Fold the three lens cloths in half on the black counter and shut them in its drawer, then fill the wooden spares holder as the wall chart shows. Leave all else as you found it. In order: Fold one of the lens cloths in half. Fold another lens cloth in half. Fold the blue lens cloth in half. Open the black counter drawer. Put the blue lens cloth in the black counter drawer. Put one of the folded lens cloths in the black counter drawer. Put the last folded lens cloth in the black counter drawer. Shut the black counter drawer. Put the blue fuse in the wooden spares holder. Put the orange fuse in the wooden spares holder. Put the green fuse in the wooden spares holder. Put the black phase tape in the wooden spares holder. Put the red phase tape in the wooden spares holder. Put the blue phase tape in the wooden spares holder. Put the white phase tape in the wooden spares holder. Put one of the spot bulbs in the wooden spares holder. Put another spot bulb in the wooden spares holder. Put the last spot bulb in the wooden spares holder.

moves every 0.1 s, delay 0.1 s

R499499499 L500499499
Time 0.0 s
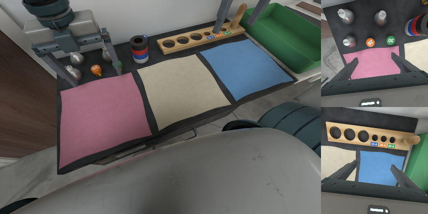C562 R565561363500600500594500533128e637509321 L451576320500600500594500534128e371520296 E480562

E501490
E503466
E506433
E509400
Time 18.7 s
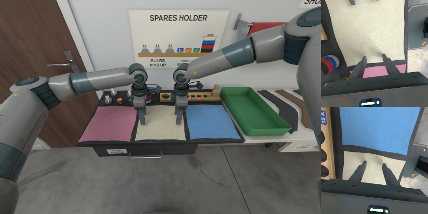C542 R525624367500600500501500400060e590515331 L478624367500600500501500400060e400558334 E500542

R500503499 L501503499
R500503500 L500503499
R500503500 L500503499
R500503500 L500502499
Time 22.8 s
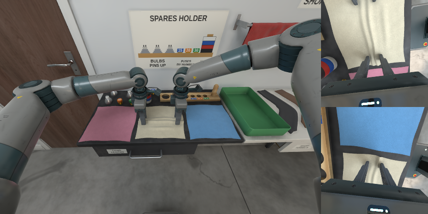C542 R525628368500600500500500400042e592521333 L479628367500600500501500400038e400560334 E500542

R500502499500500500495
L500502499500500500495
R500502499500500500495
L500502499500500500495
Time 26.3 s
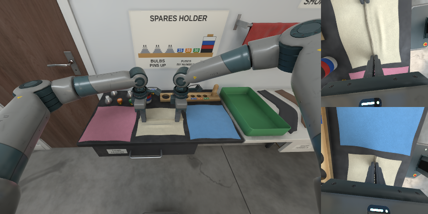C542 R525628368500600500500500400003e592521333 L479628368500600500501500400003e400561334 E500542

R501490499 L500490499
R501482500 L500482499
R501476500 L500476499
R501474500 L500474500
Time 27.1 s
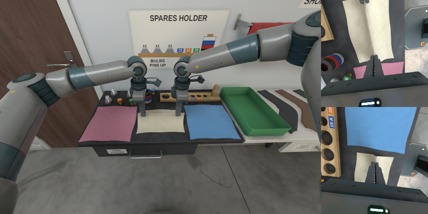C542 R525616369500600500500500400003e594515330 L479616368501600500501500400003e401555334 E500542

R500477509 L500478509
R501479512e495494499 L500479512
R500480516 L500479516
R500480519 L500480518
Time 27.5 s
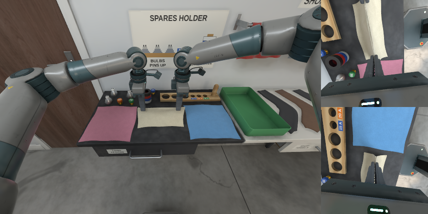C542 R525609372500600500500500400003e593512329 L479609372501600500501500400003e402551335 E500542

R500482519 L500482519
R500484519 L500484519501500501500
R500488515 L500487515
R500492510 L499491511
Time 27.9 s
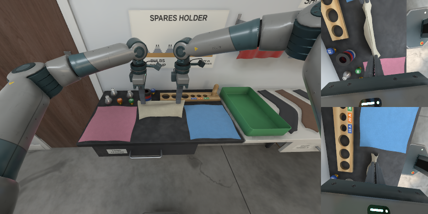C542 R525603379500600500500500400003e591511330 L479603378500600500501500400003e405547336 E500542

R500495505
hold
L500499500
hold
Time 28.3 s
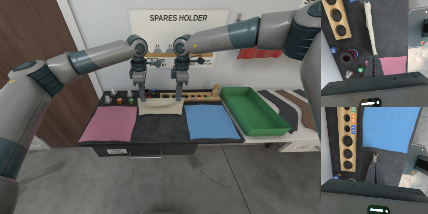C542 R525601381500600500500500400003e590511330 L479601380500600500501500400003e407546336 E500542

hold
hold
hold
hold
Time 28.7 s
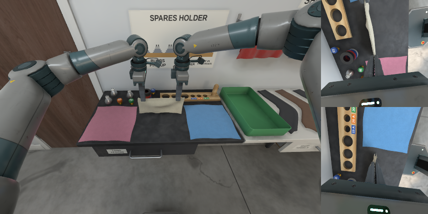C542 R525601381500600500500500400003e590511330 L479601381500600500501500400003e407546336 E500542

hold
hold
hold
hold
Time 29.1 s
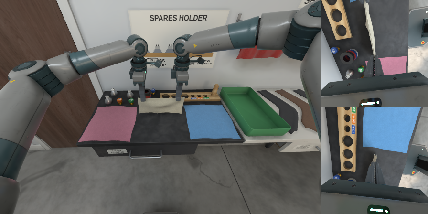C542 R525601381500600500500500400003e590511330 L479601381500600500501500400003e407546336 E500542

hold
hold
hold
hold
hold
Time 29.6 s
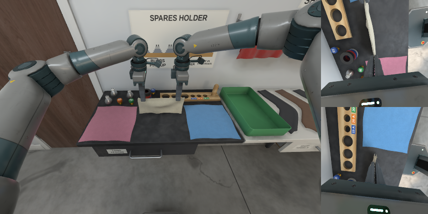C542 R525601381500600500500500400003e590511330 L479601381500600500501500400003e407546336 E500542

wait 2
R500500498501500500500 L500500498
R500501497 L500501498501500500500
R500503496502499500500 L500503496502500500500e497501499
R501505495503499500500 L500504495503500500500e495500498
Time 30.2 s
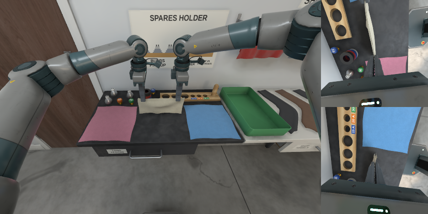C542 R525602381500600501500501400003e590511330 L479602380500600501501501400003e407546336 E500542

R501507493505500500500 L500507493504500500500
R501509491506500500500 L500509492505500500500
R500510489507500500500 L500510490506501500500
R500512488507500501500e505495497 L500511489507500500500
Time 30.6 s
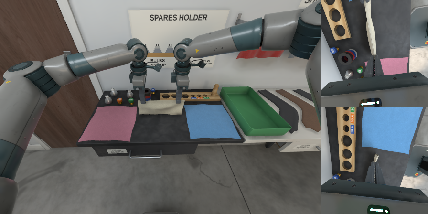C542 R525604379500600506501506400003e592510329 L479604378500600506501506400003e404546335 E500542

R500512488508500501500e505494497 L501512488508500500500
R500512488509500501500 L500512488509500500500
R500512488509500500500 L500512488509500500500
R500512487509500500500 L500511488509500499500
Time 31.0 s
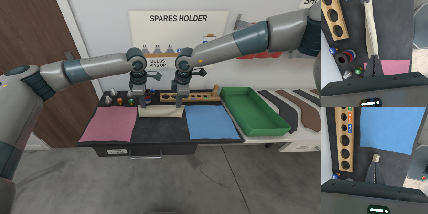C542 R525609375500599516500516401003e594508327 L479609375500599515500515401003e400549334 E500542

R500511487509500500500 L500511487509500499500
R500511486510499500500e505504500 L500511487509500500500
R500510487510499500500e508511502 L500510486510500500500
R501510487510500500500e508513503 L501510486510500500500
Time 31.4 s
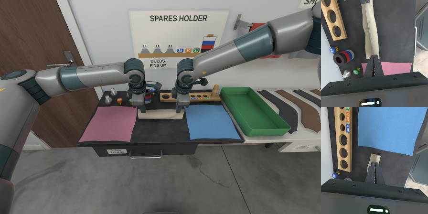C542 R525613371500596527501527404003e595507326 L479613371500597526501526403003e397551333 E500542

R501510487509500500500e504509503 L501510486509500500500
R500509486509500500500 L500510486508500500500
R500510486508500500500 L500510486508500500500
R500509486508500500500 L500509486508500500500
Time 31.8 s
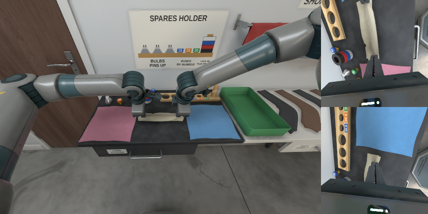C542 R525617367500593537501537407003e596510327 L479617367500593536501536407003e395554332 E500542

R500509486508500500500 L500508486509500500500
R501509485509500500500 L500508485509500501500
R501509485509500500500 L500509485508500501500
R501509485508500500500 L500508485508500500500
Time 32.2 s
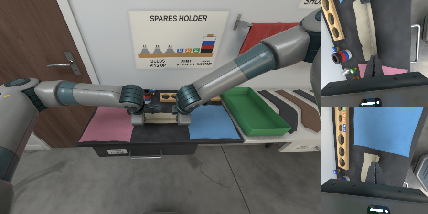C542 R525621362500589546501546411003e596512329 L479620362500589546500546411003e394557331 E500542

R501508486508500500500 L500508486508500500500
R500507486507500500500e492512507 L500507486507500500500
R500506488506501500500e492509506 L500506488506500501500
R500504490505500500500e493509505 L500504490505500501500
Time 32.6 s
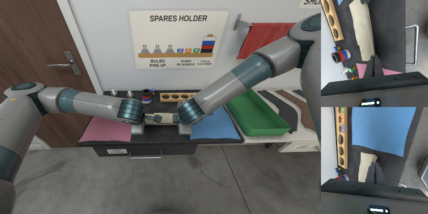C542 R525624358499584554501554416003e594517331 L479623357500585553500553415003e395561331 E500542

R500503493504500500500e499512505 L500502493
R501501495e503514503 L500501495503500500500
hold
hold
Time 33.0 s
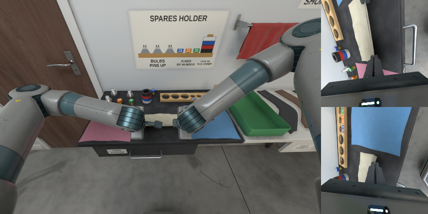C542 R525625356499582557501557418003e593520332 L479624355500582557500557418003e396563332 E500542

hold
hold
R500499499501500500515 L500499499500500500515
hold
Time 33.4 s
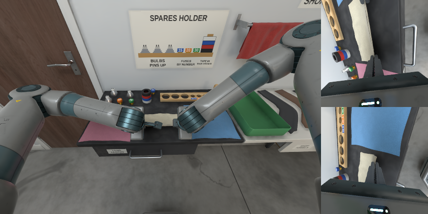C542 R525624356499582557501557418004e594521332 L479624355500582557500557418004e396563332 E500542

hold
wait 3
R500499498 L500499498
R500498496 L500498496
R500496494 L500496494
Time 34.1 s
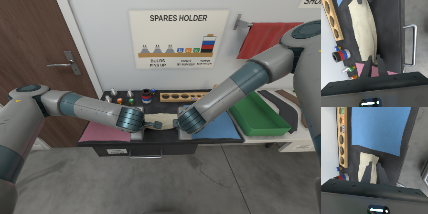C542 R525624355499581558501558419018e594521333 L479624355500582557500557418018e396563332 E500542

R500494492 L500494492
R500493491 L500493491
R500493489 L500493490
R501493489 L500493489
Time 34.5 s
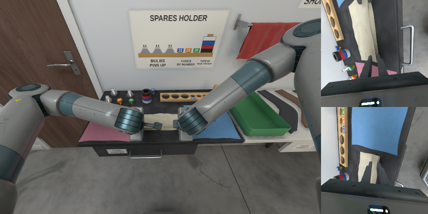C542 R525623353499581558501558419018e593520332 L479623353500582557500557418018e396563332 E500542

R501493489 L501492489
R501493491 L500493490
R500494492 L500494492
R500496494 L500496494
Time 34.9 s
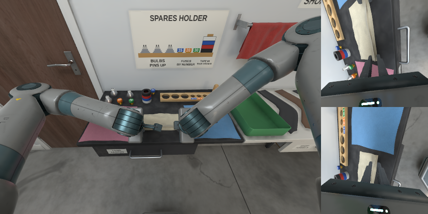C542 R526621350499581558501558419018e593519332 L479620349500582557500557418018e397562332 E500542

hold
hold
hold
R497498499499500500518 L498498500499500500518
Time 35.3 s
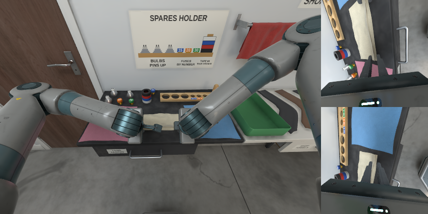C542 R526620349499581558501558419018e593519332 L479620349500582557500557418018e397562333 E500542

R494497500498500500500 L495496500
R488494502496500500500e491490499 L488494501497500500500
R482492503495500500500 L482493502495500500500
R474490504493500500500 L474491504493499500500
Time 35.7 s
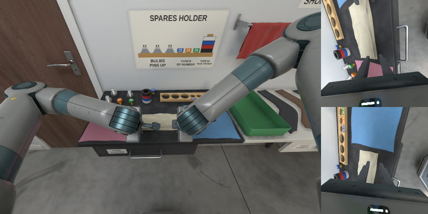C542 R523619349499583556501556417036e592517332 L476619349500583555500555417036e395561332 E500542

R468489505491500500500 L468490505491499500500
R464489506490501500500 L465489506490500500500
R461490507489501500500e472489502 L463490507490500500500
R461492507489500500500 L462492507490500500500
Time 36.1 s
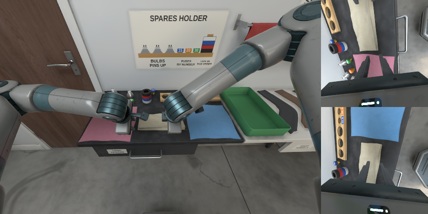C542 R513616352500588547500547412036e585513332 L466616351500589546500546411036e384556325 E500542

R461493508489500501500 L461493507489500500500
R462495507489500501500 L462495508489500500500e468489474
R462497508489500501500 L463497508489500500500
R462499508490500500500 L463499508490499500500
